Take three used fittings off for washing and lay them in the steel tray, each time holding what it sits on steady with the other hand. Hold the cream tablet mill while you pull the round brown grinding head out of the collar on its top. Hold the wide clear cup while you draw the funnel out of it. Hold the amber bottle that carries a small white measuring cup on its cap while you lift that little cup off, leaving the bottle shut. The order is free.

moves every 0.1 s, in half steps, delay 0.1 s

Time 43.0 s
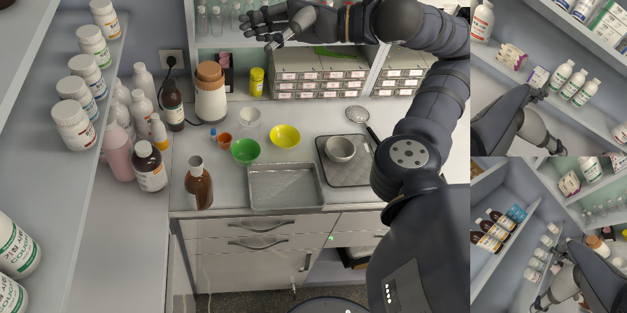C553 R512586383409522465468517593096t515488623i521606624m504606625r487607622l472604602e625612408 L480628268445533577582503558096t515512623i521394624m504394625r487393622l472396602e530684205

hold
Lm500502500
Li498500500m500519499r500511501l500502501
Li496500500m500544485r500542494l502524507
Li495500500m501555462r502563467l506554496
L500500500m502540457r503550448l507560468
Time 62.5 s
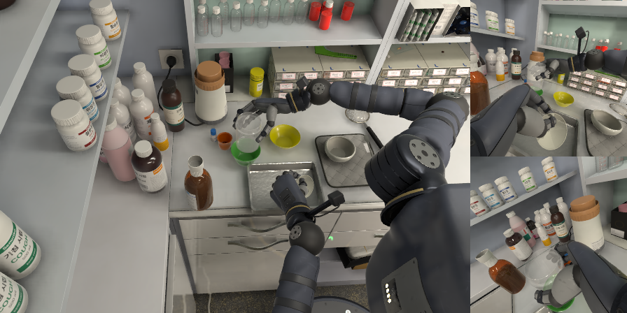C553 R514684416444552436425500566065t515508624i521587626m504589625r488587621l473585610e632650401 L547692378544562566567526431000t516460624i517447625m507455564r490457557l478459552e523676251

R510502575500522500500 L502558501t503494498i501505498
R509514568500520500500 L498544499t502497500i500501500
R508530554500516500500 L501528498500500500500t502497499m500500502r500501501l500500501
R504546531502510501500 L501514498
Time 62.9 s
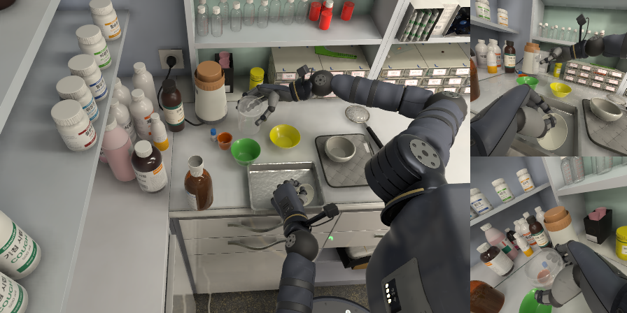C553 R515686433435552445436500577065t515508624i521587626m504589625r488587621l473585610e631651402 L549704379546561565565527429000t516461624i517447625m507455563r490457556l478458551e528681251

R501556514 Lt501496499i500504499r500501502l501501502
R500556504501502498500 Lt500496499m500500501
R500548500 Lt500495499i501506498
R500534500 Lt500493498i501507497m500500499r499499499l500499499
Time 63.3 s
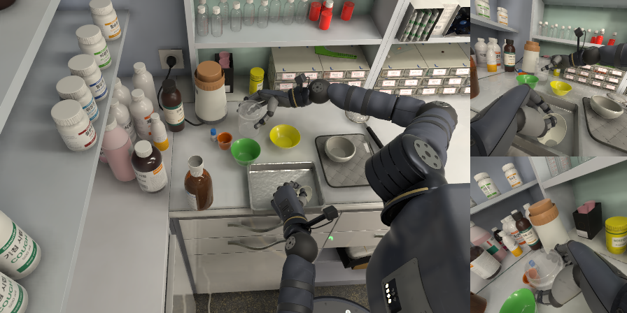C553 R515697437432552449440500580065t515508624i521587626m504589625r488587621l473585610e629658400 L549706379546560565564527429000t517460624i516446625m507455565r490458558l479459553e528682251

R500520500500500500500 Lt500492497i501509496r499499498
R500508500 Lt501491497m500500498l500499498
R501502498 Lt501490496i502510496r500500498
Rt502532495m500489498
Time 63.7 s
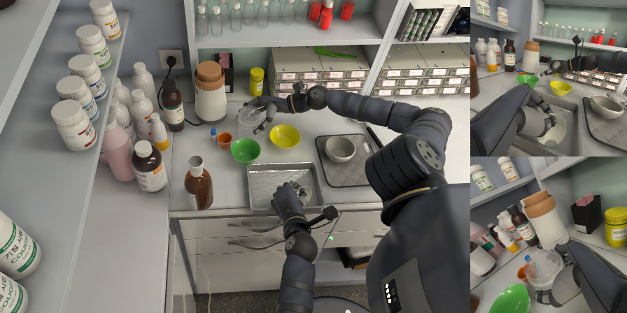C553 R515702438432552449440500580065t515508624i521587626m504589625r488587621l473585610e627662399 L549706379546561565565527429000t517460624i516446625m507455564r490457557l478458552e528682251

hold
Rt501524497i500486499m500492499r500496500 Lt500493498i501508497
Rt500508500i500495500m500497500r500499500 Lt500498499i500503499
R500500500t499499500i500501500m500501500r500501500l500501500 Lt500501500i500499500
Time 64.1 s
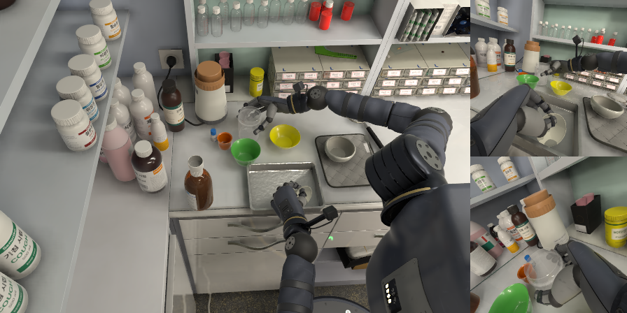C553 R515702437432552449440500580065t515508624i521587625m504589625r488587621l473585610e627662399 L549706379546561565565527429000t517460624i517446625m507455563r490457556l478458551e528682251

Rt500498500i500502500m500502500r500503500 Lt500502500i500498500
Rt500498500i500503500m500504500r500504500l501501500 Lt500503500i500497500
Rt500497500i500504500m500504500r500505500l500505499 Lt500504500i499496500
Rt500487500i500512500m500511500r500510500l499512496 Lt500509500i499491500m500501505r500501502l500502504
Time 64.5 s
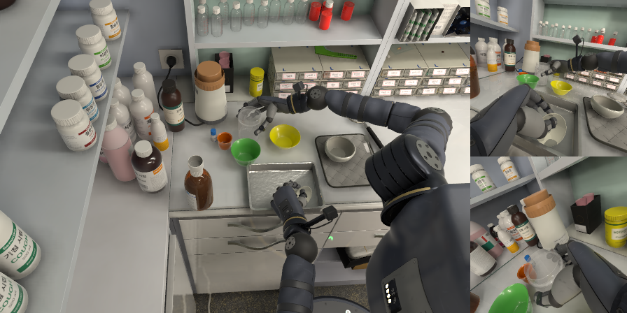C553 R515702437432552449440500580071t515504624i521590625m504592625r487590621l473586610e627662399 L549706379546561565565527429000t517463624i517444625m507455563r490457556l478458551e528682251

Rt500488500i500510500m500509500r500509500l499512495 L500498500t499509501i499491501m500501504r500502506l500501503
Rt500493500m500505500r500507500l500509496 Lm499501507r500501504l501502506
Rl500503499 Ll501501504
L500500500t499501500m500500505r500502503l500500503
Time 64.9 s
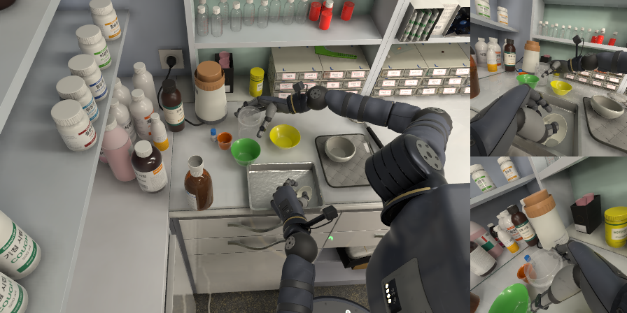C553 R515702437432553449440500580093t515492624i521601625m504601625r487601621l472600605e627662399 L549706379546561565565527429012t516472625i516434626m506457569r490459561l478460556e528682251

Rl500501500 Lm500500502r500502504l500500502
Lm500500502
Lm500500502r500500502
Lr500499501l501500501
Lr500499501
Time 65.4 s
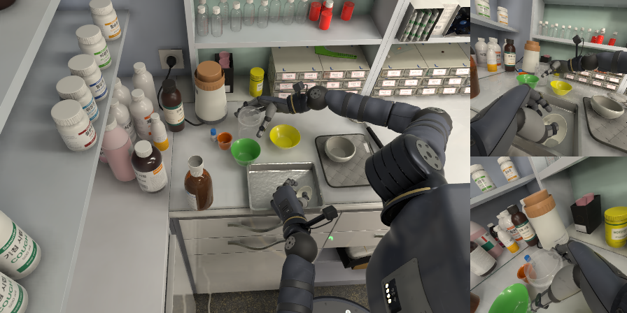C553 R515702437432553449440500580093t515493625i521601625m504601625r487601621l472600605e627662399 L549706379546561565565527429012t515472624i516434626m506457574r490460565l479461559e528682251

Lr500499501
R504496502 L498496499
R518486512 L497476494
R534472525 L488456489e490494488
R542448532503492499500 L468450483500492496500e498508478
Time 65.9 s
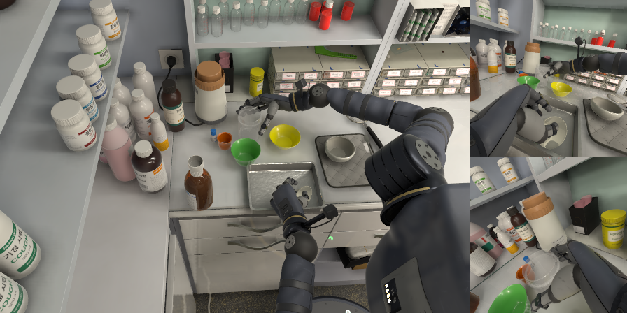C553 R518700439432553449440500580093t515493625i521601625m504601625r487601621l472600605e628661399 L548702378546561565565527429012t515472624i516434626m506457574r490460566l479461559e527681251

R537428529508480498500 L446454478501486489500e497510471
R511422506512472495500 L423468470503482486500e492504464
R483426482513468493500 L410478465503480486500e486496458
R456434456513466493500 L404486463501478485500e478488456
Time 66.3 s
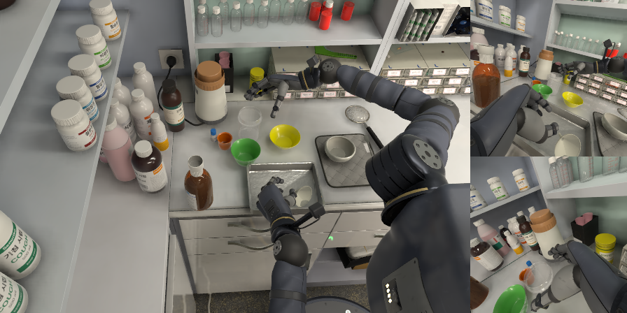C553 R523686443442558443428497570093t515493625i521601625m504601625r487601621l472600605e629655401 L535694373543556570574522436012t515472624i516434626m506457574r490460566l479461559e526682245

R441442437513468493500 L405490461501480485500e477484458
R434450428513470493500 L405492461503482486500e479482459
R431456425512470495500 L405492461502482488500
R430458424512470495500 L404494463500484487500
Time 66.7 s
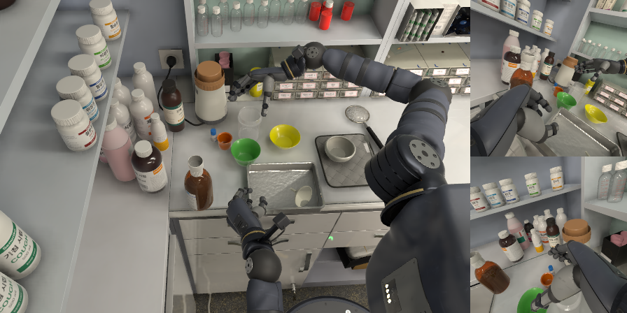C553 R510673427462567436412495547093t515493625i521601625m504601625r487601621l472600605e621645411 L512691363538550578585514450012t515472624i516434626m506457574r490460566l479461559e521678233

R430460424510472494500 L404494467500484487500
R432460423510474494500 L400494474501484489500
R432458423512474495500 L401492481501484489500
R433454421512472495500 L406486493501486489500e471452507
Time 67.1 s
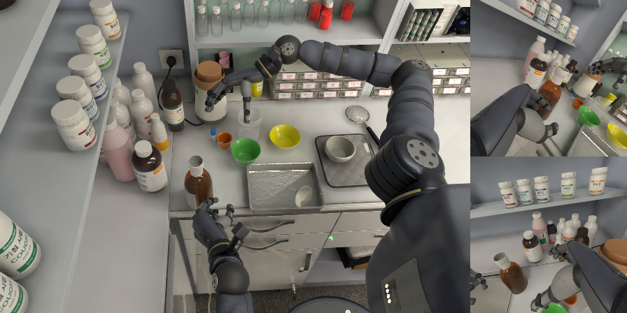C553 R497665412476573436405496530093t515493625i521601625m504601625r487601621l472600605e611639417 L493690357533547582591507459012t515472624i516434626m506457574r490460566l479461559e517674230

R434452424512470495500 L414484504500488491500e471448521
R439452427510470494500 L433486512499490493500e479458527
R445450432510472494500 L454490514499492493500e489472526
R458456446509478496500 L476492510e495486518
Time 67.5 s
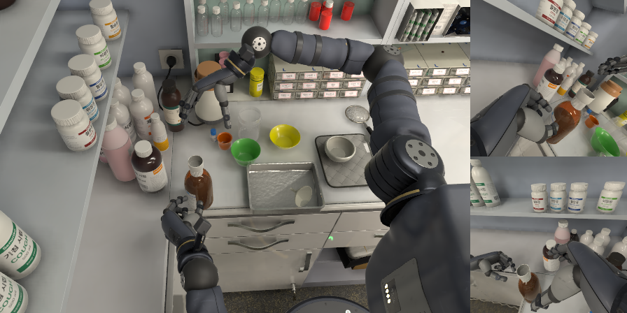C553 R483654394496580440400499506093t515493625i521601625m504601625r487601621l472600605e588632423 L475687359530544585594500467012t515472624i516434626m506457574r490460566l479461559e511662234

R473466461508484498500 L494496503500498500500e500498509
R488482480 Le502502501
R497494494500498500500 L503498499
hold
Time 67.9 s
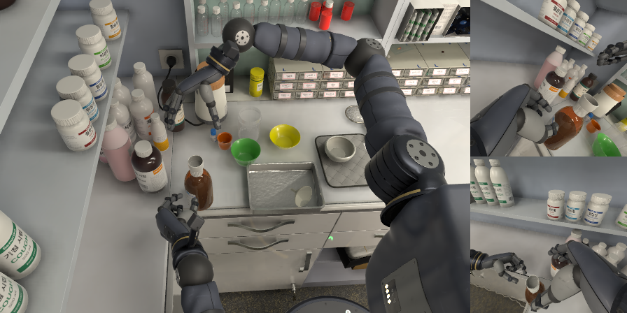C553 R480650388501582443400500498093t515493625i521601625m504601625r487601621l472600605e581629424 L474686359529544585595500468012t515472624i516434626m506457574r490460566l479461559e511661235

hold
Lt500501500
Lt500505501i500494501m500500504r500500501
Lt499516502i500481502m499496521r500502512l501502505
Lt500529501i503471501m497475543r498488541l501501525
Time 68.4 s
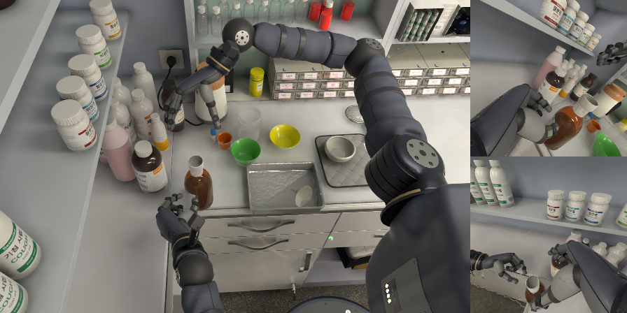C553 R480650388501582442400500498093t515493625i521601625m504601625r487601621l472600605e581629424 L474686359529544585595500468017t515475625i516430626m506457577r490460567l479461560e511661235

Lt500532498i503473498m496452543r496461553l497477545
Lt501524496i505480496m499443526r497436539l490443539
Lr500452515l492441518
Lm501481501r501475500l495460497
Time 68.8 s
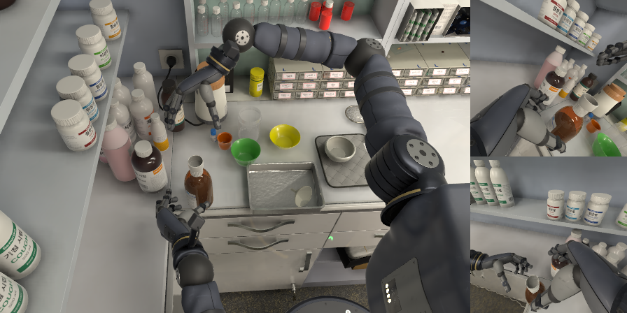C553 R480650388501582442400500498093t515493625i521601625m504601625r487601621l472600605e581629424 L474686359529544585595500468085t515507624i519402626m503412625r487424622l475438607e511661235

Lr501488498l500483493
Lm500498500
Lr500495499l501497498
hold
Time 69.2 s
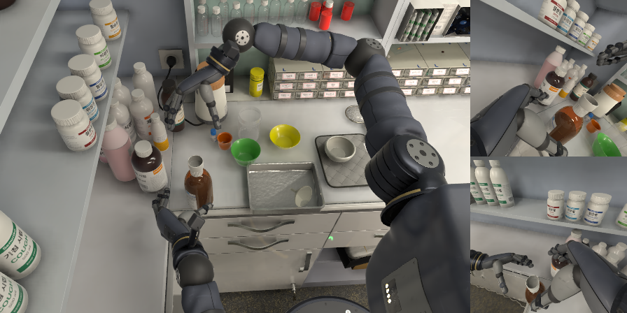C553 R480650388501582442400500498093t515493625i521601625m504601625r487601621l472600605e581629424 L474686359529544585595500468096t515512623i521398626m504394626r488394622l472399604e511661235

hold
Ri499500500m500496500r500499500
Rt500498499i498502499m500480495r500485500l500496502
Rt500496499i496504499m501455479r501456489l503470504
Rt500495499i495504499m502451457r502445464l506445488
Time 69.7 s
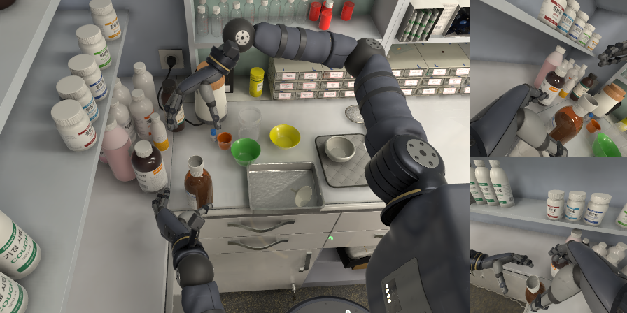C553 R480650388501582442400500498087t515492624i520602625m504586623r487591622l472596606e581629424 L474686359529544585595500468096t515512623i521398626m504394625r488393621l472398603e511661235

Ri496503499m502469459r502459451l507447459
Rm501489475r502483462l504473453
Rr501497483l501495471
Rm500499495
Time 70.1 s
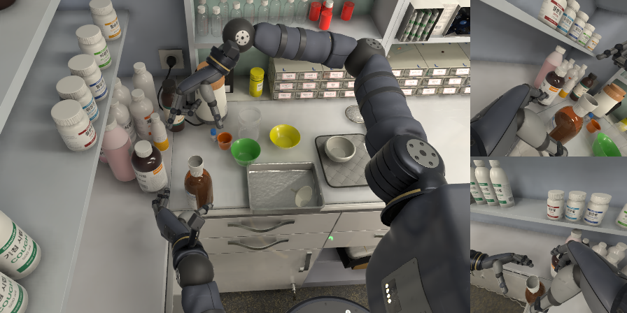C553 R480650388501582442400500498072t515488623i515606624m506544578r490539571l479538563e581629424 L474686359529544585595500468096t515512623i521398625m504394625r488393621l472398603e511661235

Rr500500498l501500498
Rr500500498l500500498
Rr500500498
Rr500500498
Rl500501499
hold
Rr500501499
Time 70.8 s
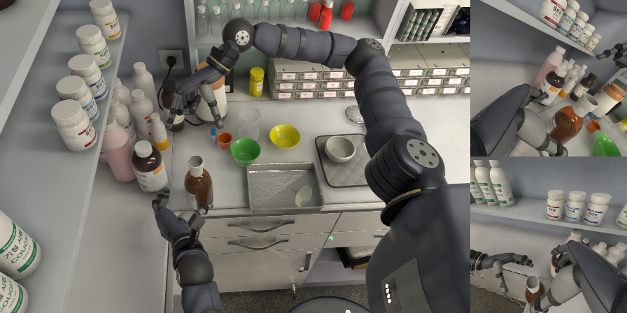C553 R480650388501582442400500498072t515488623i515606624m506544575r490540567l479539560e581629424 L474686359529544585595500468096t515512623i521398625m504394625r488393621l472397603e511661235

hold
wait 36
Rt500509501i500496501 L505508516
Rt500517502i500489502 L511516535
Rt500515501i500489501 L514522546
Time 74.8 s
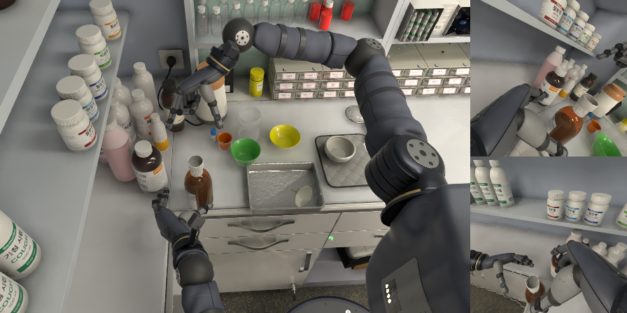C553 R480650388501582442400500498069t515490624i515604624m506544575r490540566l479539560e581629424 L474687360529544585595500468096t515512623i521397625m504394625r488393621l472397603e511662236

Rt500512500i500487500 L513522548
Rt500503500i500489500 L516522547
R501498498t500504500i500495500 L516522542
Rt500505500i500497500 L514520537
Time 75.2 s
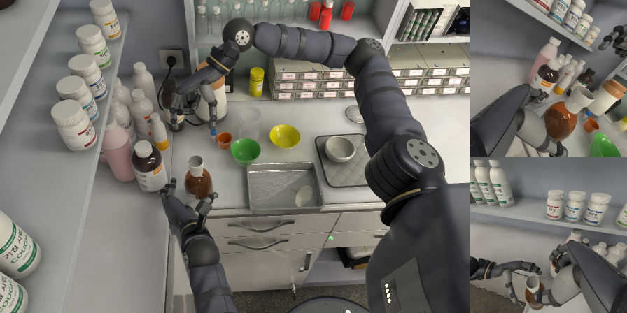C553 R480650389501582442400500498044t515507625i515588625m506544575r490540566l479539560e581629424 L477692371529544585595500468096t515512623i521397625m504394625r488393621l472397603e514665247

Rt501514499i501491500m500500498r500500498l500500498 L511516531
Rt500501500i500497500m500500499r500500499l500500499 L507508517
Ri500501500m500499500l500500501
Rm500500501r500500501l500500501
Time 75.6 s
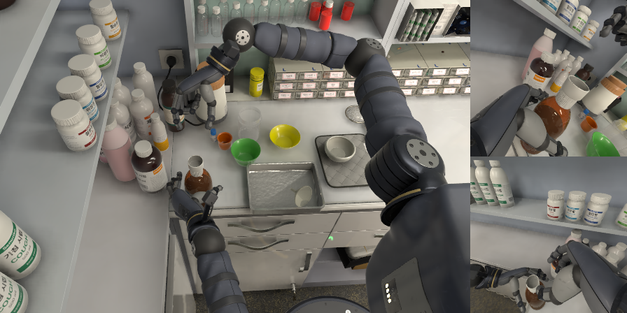C553 R480650389501582442400500498032t516516624i516580625m506544573r490540565l479539559e581629424 L480695377529544585595500468096t515512623i521397625m504394625r488393621l472397603e517666254

Rt500497500
hold
L500500500
hold
L500500500
hold
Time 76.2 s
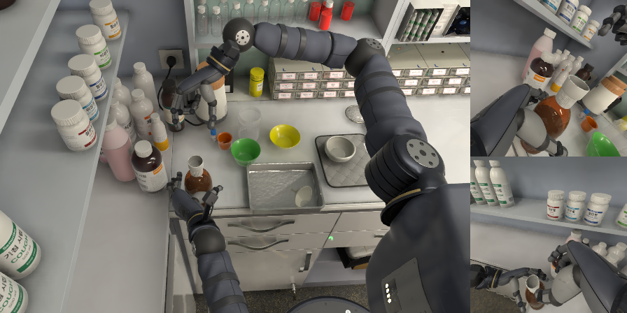C553 R480650388501582442400500498039t515510625i515584625m506544574r490540566l478539560e581629424 L480695377529544585595500468096t515512623i521396625m504394625r488393621l472397603e517666254

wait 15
Lt500498501i500501500m500501500r500501500l500501501
Lt500489502i500505501m500505500r500505500l500504502
Lt500490501i500504500r500505500
Li500500499m500505500r500505500l500502501
Lt500496500m500505500r500505500
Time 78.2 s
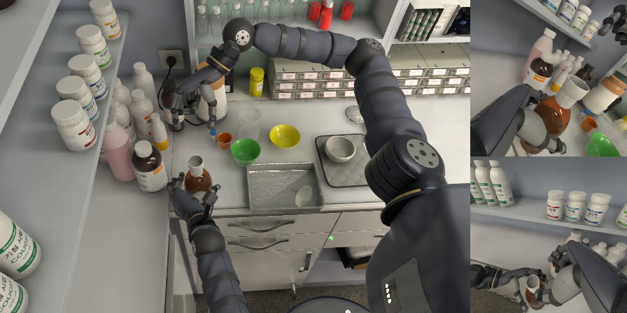C553 R480650388501582442400500498039t515510625i515584625m506544574r490540566l478539560e581629424 L480695377529544585595500468086t515503624i520405627m504398625r488398621l472401605e517666254

Lt499494500m500505500r500505500
Lt500494500i501492498m500505500r500505500l500497498
Lt500495500i501491498m500505500r500505500
Lt500495500m500505500r500505500l500496498
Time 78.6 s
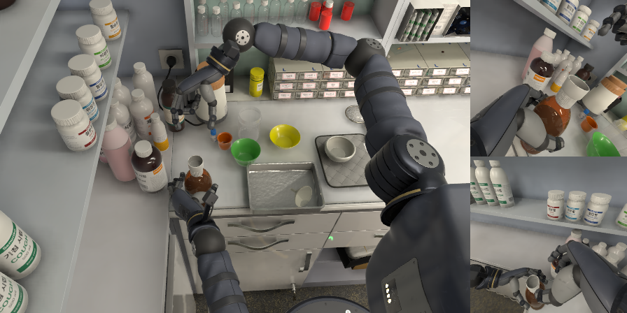C553 R480650388501582442400500498039t515510625i515584625m506544574r490540566l478539560e581629424 L480695377529544585595500468079t515497624i521403627m504404625r488403621l472400605e517666254

Lt500495500i500497499m500505500r500505500l500497499
Lt500495500m500505500r500505500
Lt500501500m500505500r500505500
Lt500501500m500505500r500505500
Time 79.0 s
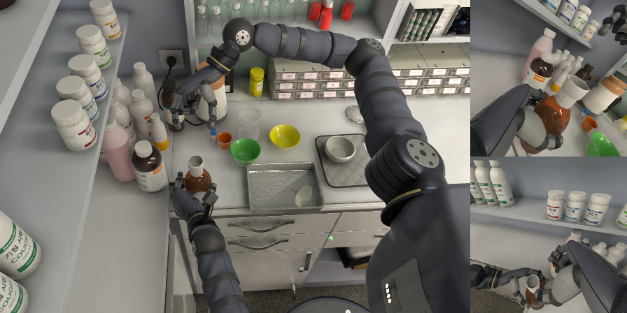C553 R480650388501582442400500498039t515510625i515584625m506544574r490540566l478539560e581629424 L480695377529544585595500468074t515493624i521398626m504410625r488410621l472396602e517666254

Lt500498500m500501500r500497500
Lt501485500i500504501m500502500l500501500
Lt501474498i500510503m500505500l500501501
Lt502469495i499513502m500508499l500502501
